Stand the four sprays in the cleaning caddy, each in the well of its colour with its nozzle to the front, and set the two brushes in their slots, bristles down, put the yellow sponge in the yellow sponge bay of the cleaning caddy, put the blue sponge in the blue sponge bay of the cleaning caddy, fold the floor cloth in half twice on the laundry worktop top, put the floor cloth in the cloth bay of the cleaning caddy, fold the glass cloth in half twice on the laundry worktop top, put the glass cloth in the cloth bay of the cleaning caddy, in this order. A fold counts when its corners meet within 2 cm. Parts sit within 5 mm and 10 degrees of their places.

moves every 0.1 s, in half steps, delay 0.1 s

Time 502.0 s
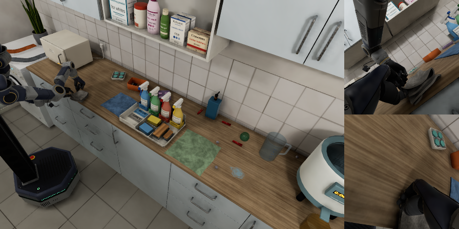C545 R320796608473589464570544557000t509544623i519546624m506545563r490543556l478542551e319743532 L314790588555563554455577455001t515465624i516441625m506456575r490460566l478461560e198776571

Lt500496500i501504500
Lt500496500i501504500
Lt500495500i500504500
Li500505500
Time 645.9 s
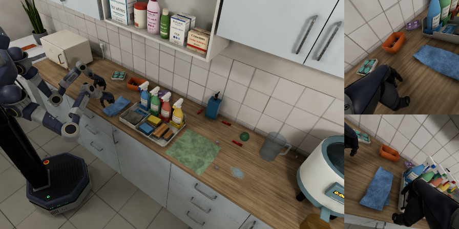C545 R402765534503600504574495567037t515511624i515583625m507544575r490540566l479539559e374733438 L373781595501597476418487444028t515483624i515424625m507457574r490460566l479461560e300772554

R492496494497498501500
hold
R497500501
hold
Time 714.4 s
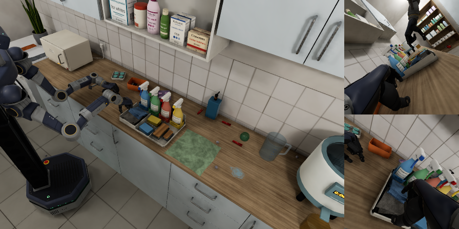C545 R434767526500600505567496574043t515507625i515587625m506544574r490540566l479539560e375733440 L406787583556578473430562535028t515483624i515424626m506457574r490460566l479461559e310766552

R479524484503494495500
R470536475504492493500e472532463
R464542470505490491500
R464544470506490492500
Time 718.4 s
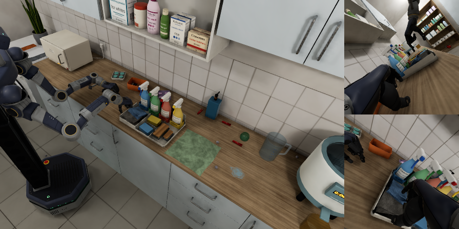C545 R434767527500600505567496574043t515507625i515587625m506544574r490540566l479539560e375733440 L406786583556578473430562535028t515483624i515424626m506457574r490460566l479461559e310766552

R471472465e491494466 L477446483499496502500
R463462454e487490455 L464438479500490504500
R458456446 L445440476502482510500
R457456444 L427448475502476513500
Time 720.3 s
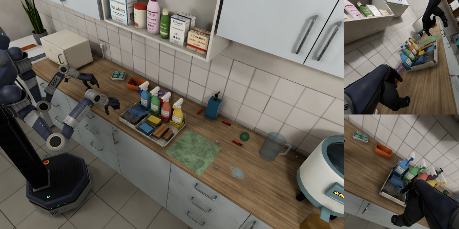C545 R418750504500600506567496574043t515507625i515587625m506544574r490540566l479539560e366731419 L371758571543590499410543501028t515483624i515424626m506457574r490460566l479461559e284777538

hold
hold
hold
hold
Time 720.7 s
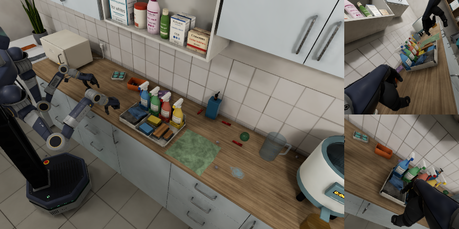C545 R418750504500600506567496574043t515507625i515587625m506544574r490540566l479539560e366731419 L371758571543590499410543502028t515483624i515424626m506457574r490460566l479461559e284777538

hold
hold
hold
hold
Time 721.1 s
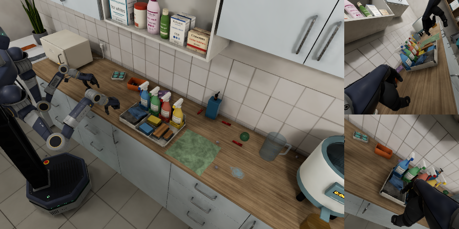C545 R418750504500600506567496574043t515507625i515587625m506544574r490540566l479539560e366731419 L371758571543590499410543502028t515483624i515424626m506457574r490460566l479461559e284777538

done
